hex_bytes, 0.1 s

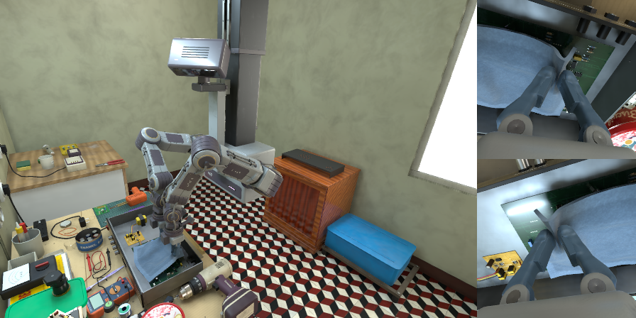R -283 683 806, 0 100 0, 63 0 -78, 4. L -213 682 718, 0 100 0, 62 0 -78, 3. Base. Camera 758, 2 38 93, 100 -4 0

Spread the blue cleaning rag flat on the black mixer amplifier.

8057F9800800800800E9A802806801800800800EC3800800800
